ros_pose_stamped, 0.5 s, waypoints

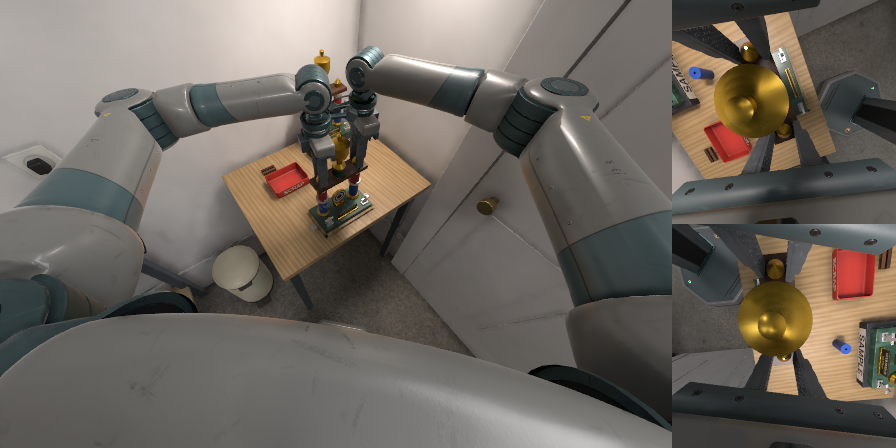R 665 41 218, 0 0 -100, 86 52 0, 34. L 570 137 217, 0 0 -100, -86 -52 0, 34. Base. Camera 124 13 729, 50 9 -86, 17 -99 0
right_pose: {position: {x: 0.6653, y: 0.0410, z: 0.2183}, orientation: {x: -0.492, y: -0.871, z: 0.000, w: 0.002}}
right_gripper: {position: 0.0339}
left_pose: {position: {x: 0.5697, y: 0.1367, z: 0.2174}, orientation: {x: 0.871, y: -0.491, z: -0.001, w: 0.002}}
left_gripper: {position: 0.0337}
base: {forward: 0.0000, left: 0.0000, turn_left: 0.000}

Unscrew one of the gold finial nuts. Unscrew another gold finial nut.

right_pose: {position: {x: 0.6651, y: 0.0405, z: 0.2182}, orientation: {x: -0.669, y: -0.743, z: 0.000, w: 0.002}}
right_gripper: {position: 0.0000}
left_pose: {position: {x: 0.5700, y: 0.1366, z: 0.2170}, orientation: {x: 0.744, y: -0.668, z: 0.001, w: 0.001}}
left_gripper: {position: 0.0000}
base: {forward: 0.0000, left: -0.0001, turn_left: 0.000}
